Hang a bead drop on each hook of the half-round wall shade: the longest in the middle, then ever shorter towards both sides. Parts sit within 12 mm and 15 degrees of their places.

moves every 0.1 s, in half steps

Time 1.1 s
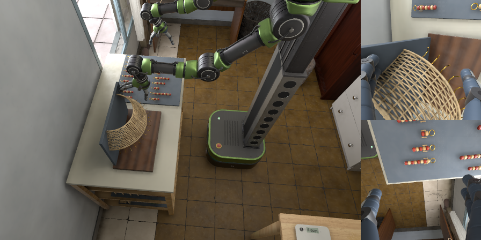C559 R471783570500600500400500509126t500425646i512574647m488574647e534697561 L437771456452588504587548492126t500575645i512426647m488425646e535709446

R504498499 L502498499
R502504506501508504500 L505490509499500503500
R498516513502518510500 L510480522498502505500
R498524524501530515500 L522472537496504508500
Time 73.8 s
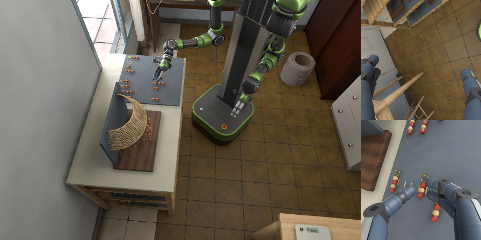C559 R462816520453577458476534591017t500483646i512517647m488516646e564788590 L593829462468585458551553568126t500575645i512426647m488426646e653778542

R512500615525514463500
R517502611525514463500
R520504608526514465500
R522510603526514465500
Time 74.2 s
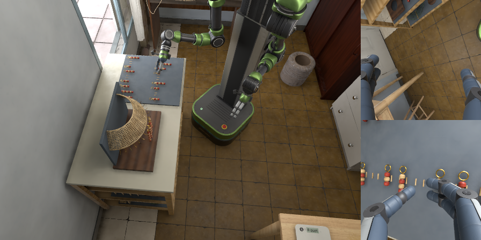C559 R465817542469592474491524597017t500483646i512517647m488516646e564788587 L593829462468585458551553568126t500575645i512426647m488426646e653778542

R521514599526514465500
R520518591525514463500
R519520582524514466500
R518518568521512469500
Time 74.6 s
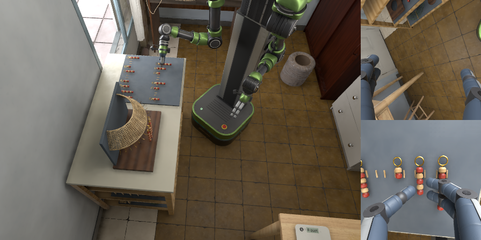C559 R470820559489599491503510599017t500483646i512517647m488516646e560789584 L593829462468585458551553568126t500575645i512426647m488426646e653778542

R515514554516510475500
R510508533512506485500
R503504514506502494500
hold
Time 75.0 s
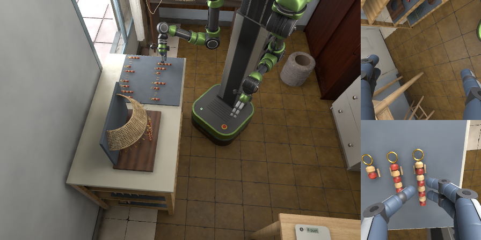C559 R472822567500600499509501600017t500483646i512517647m488516646e557789584 L593829462468585458551553568126t500575645i512426647m488426646e653778542

hold
hold
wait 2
R501500497
hold
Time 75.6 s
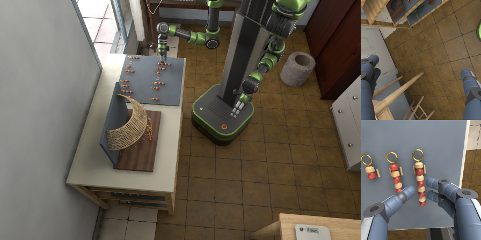C559 R472822567500600499508501600017t500483646i512517647m488516646e556789584 L593829462468585458551553568126t500575645i512426647m488426646e653778542

hold
R502500499
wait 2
R500510500
R500520500
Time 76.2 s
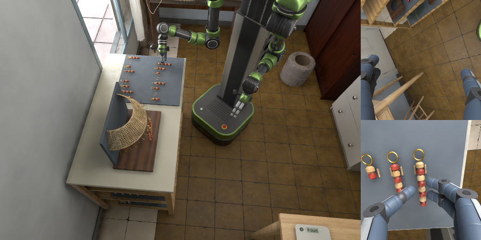C559 R472823566500600499508501600017t500483646i512517647m488516646e557789584 L593829462468585458551553568126t500575645i512426647m488426646e653778542

R503528501
R503528501
R501522502
R500514500
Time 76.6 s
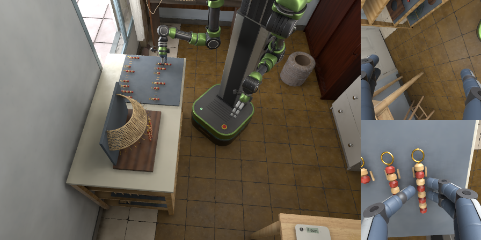C559 R472828566500600499508501600017t500483646i512517647m488516646e558789584 L593829462468585458551553568126t500575645i512426647m488426646e653778542

R500508500
hold
Rt500499500
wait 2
Rt500501500i500499500
Rt500504499i500497499m500497499
Rt500506498i500496499m500496499
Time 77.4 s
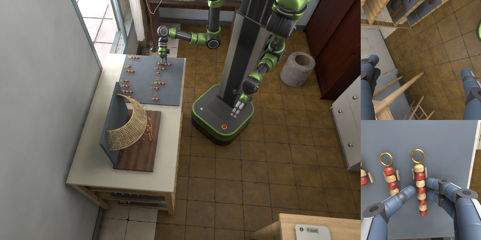C559 R472828566500600499509501600016t500483645i512517646m488516646e558789584 L593829462468585458551553568126t500575645i512426647m488426646e653778542

hold
R501496497i500496499
R500490494
R486486490m500498499
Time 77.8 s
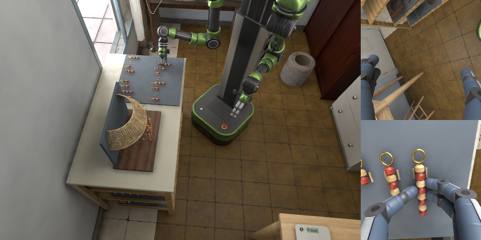C559 R472828566500600499508501600011t500486644i512514646m488514646e558789584 L593829462468585458551553568126t500575645i512426647m488426646e653778542

R462490490
R455502493
R469514496
R487514500
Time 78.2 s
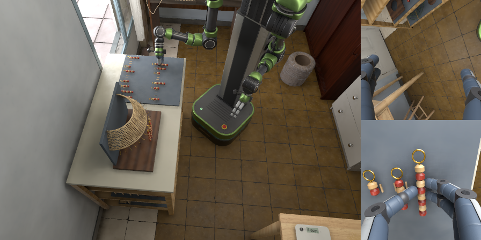C559 R466828564500600499508501600011t500486644i512514646m488514645e551790584 L593829462468585458551553568126t500575645i512426647m488426646e653778542

R498500501m500498500
R502480499
R502460499
R500458500
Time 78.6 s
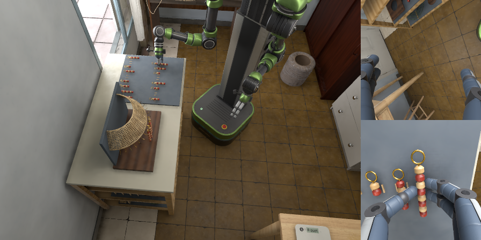C559 R465826564500600499508501600011t500486644i512514646m488514646e551790584 L593829462468585458551553568126t500575645i512426647m488426646e653778542

R501472502
hold
hold
Rm500497499
hold
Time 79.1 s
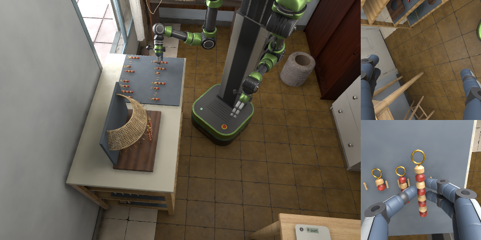C559 R465822565500600499508501600011t500486644i512514646m488514646e550790584 L593829462468585458551553568126t500575645i512426647m488426646e653778542

R497496492497500503500t500502500i500498500m500498499
R494490483495498510500i500499500
R490482467490498519500t500501500
R486476456485496524500t500502500
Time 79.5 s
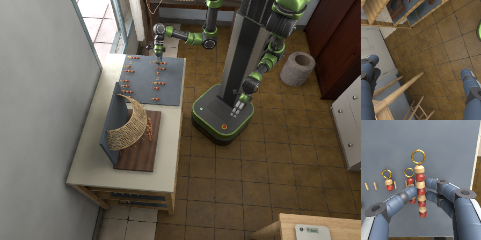C559 R464820561493600495507505600011t500486645i512514646m488514646e551790584 L593829462468585458551553568126t500575645i512426647m488426646e653778542

R482474445483494530500
R480472437481494535500m500499500
R479476429479494537500
R477478425478494540500i500498500m500498500
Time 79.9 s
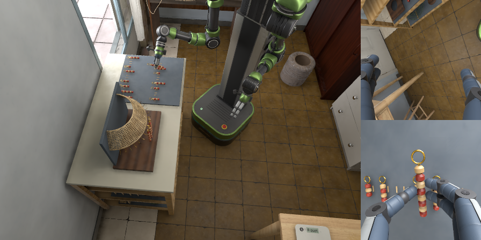C559 R459815548472595483501518598011t500486645i512514646m488514646e556789585 L593829462468585458551553568126t500575645i512426647m488426646e653778542

R478482421478492540500
R477486419481492541500
R478488416481492541500
R481490413481494543500t500503499m500497499
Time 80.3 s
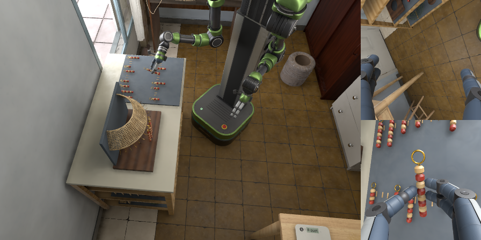C559 R455813533451582470490529595011t500486645i512514647m488514646e561789587 L593829462468585458551553568126t500575645i512426647m488426646e653778542

R485490412481494543500
R490490412481494543500
R495490415484496544500
R500494417486498543500
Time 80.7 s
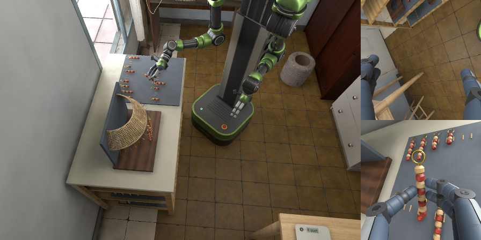C559 R452810517433563461479534591011t500486645i512514647m488514646e564788591 L593829462468585458551553568126t500575645i512426647m488426646e653778542

R507494419490500542500
R513494419491500541500
R518494421493502541500
R523496422497506539500
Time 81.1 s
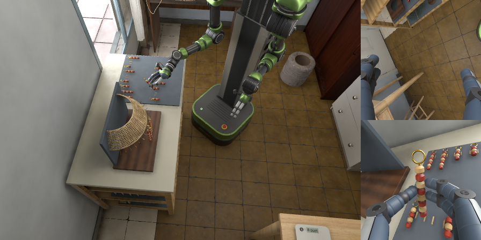C559 R454809502419541459471532590011t500486645i512514647m488514646e562788595 L593829462468585458551553568126t500575645i512426647m488426646e653778542

R528496424501510538500
R533494426504512535500
R538494429505516532500
R543492429507518531500
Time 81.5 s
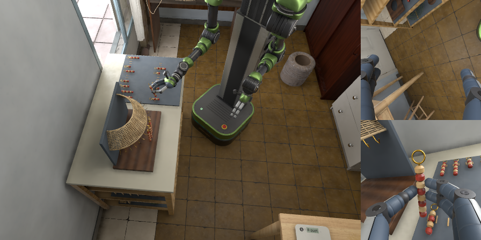C559 R460808489408523468473524593011t500486645i512514647m488514646e555789595 L593829462468585458551553568126t500575645i512426647m488426646e653778542

R546492432508522529500
R550490437509524526500
R554490442510528522500
R558488447511532517500
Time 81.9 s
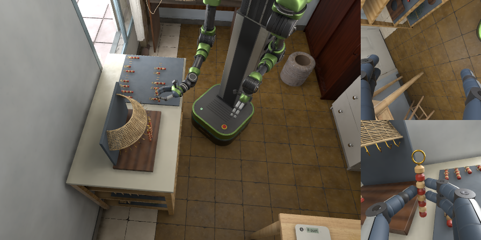C559 R469806478402509484485515598011t500486645i512514647m488514646e549790586 L593829462468585458551553568126t500575645i512426647m488426646e653778542

R556486454510534511500
R553486464511532507500
R542488476510524503500
R526492489505514502500
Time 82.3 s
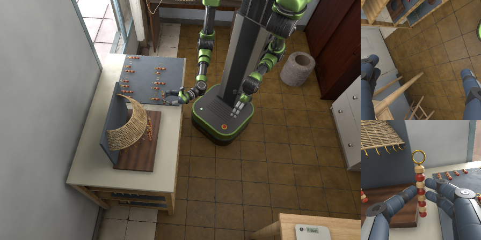C559 R478804471400505502502508600011t500486645i512514647m488514646e546789573 L593829461468585458551553568126t500575645i512426647m488426646e653778542

hold
hold
hold
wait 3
R499498504
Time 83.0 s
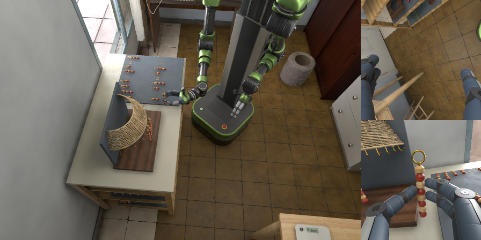C559 R478804471400504503504508600011t500486645i512514647m488514646e546789572 L593829462468585458551553568126t500575645i512426647m488426646e653778542

hold
hold
hold
hold
B505504500
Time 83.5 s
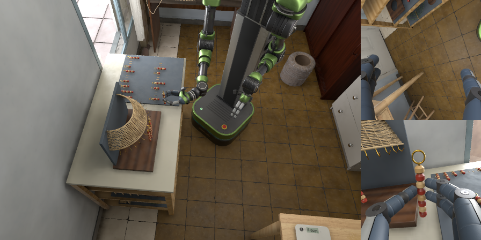C559 R478804472400504503504508600011t500486645i512514647m488514646e546789572 L593829462468585458551553568126t500575645i512426647m488426646e653778542

B513511500
B522518500
B530525500
B538531499
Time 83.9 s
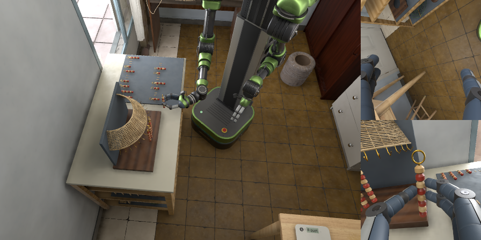C559 R477803461400504503503508600011t500486645i512514647m488514646e545789561 L592829451468585457551553567126t500575645i512426647m488426646e652778531

R500502494 B543536499
B547539499
R500500500500502500500 B549540500
B549540500
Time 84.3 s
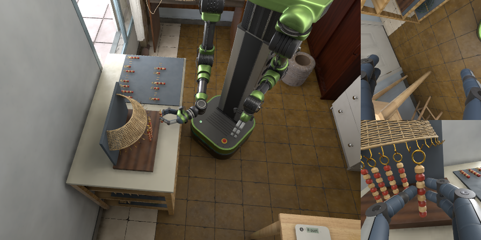C559 R475804435400504504504508600011t500486645i512514647m488514646e543789534 L589829424468585458551553568126t500575645i512426647m488426646e649778505

B548540500
B545538499
B541533499
B535528500
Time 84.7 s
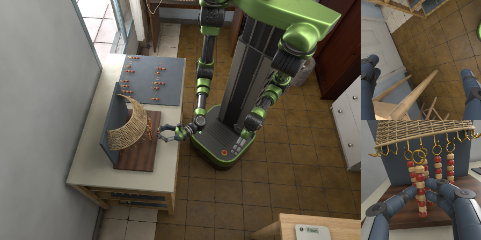C559 R472804408400504505505508600011t500486645i512514647m488514646e540789508 L586830398468585458551553568126t500575645i512426647m488426646e647778479

B527522500
R500498506 B518516500
B510508500
hold
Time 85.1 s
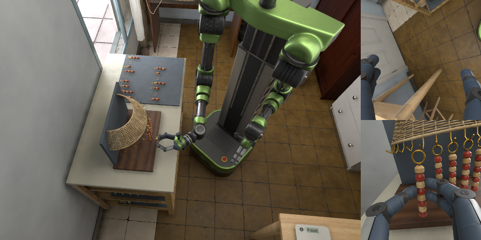C559 R471804397400504505505508600011t500486645i512514647m488514646e539789497 L585830386468585458551553568126t500575645i512426647m488426646e646778467

hold
hold
hold
hold
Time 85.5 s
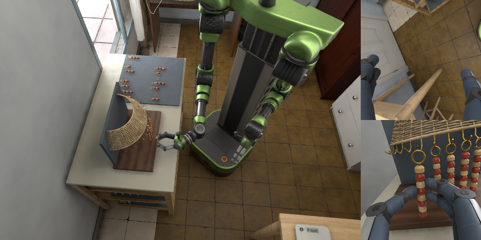C559 R471804398400504504505508600011t500486645i512514647m488514646e539789497 L585829387468585458551553567126t500575645i512426647m488426646e646778467

hold
hold
hold
hold
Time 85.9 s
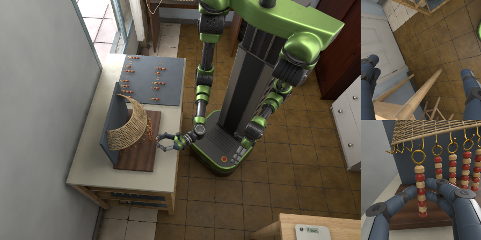C559 R471804397400504504505508600011t500486645i512514647m488514646e539789497 L585829387468585458551553567126t500575645i512426647m488426646e646778467

R497494499501512497500
R494488494505524496500
R491480488506534494500
R491478488509540490500
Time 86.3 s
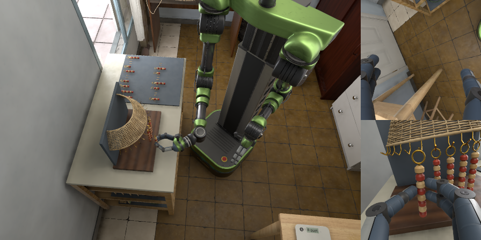C559 R470802397402506516517506598011t500486645i512514647m488514646e538788490 L585829387468585458551553567126t500575645i512426647m488426646e646778467

R491476488509540488500
R493478492507534491500
R497484497504522494500
R498492501
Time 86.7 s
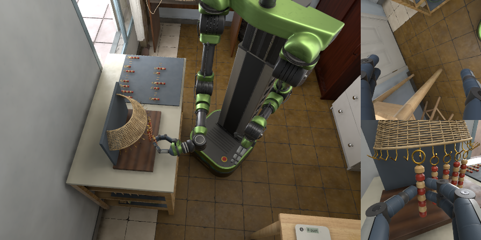C559 R468799395408510537537499593011t500486645i512514647m488514646e537783476 L585829387468585458551553568126t500575645i512426647m488426646e646778467

hold
hold
hold
R490502508502500499500
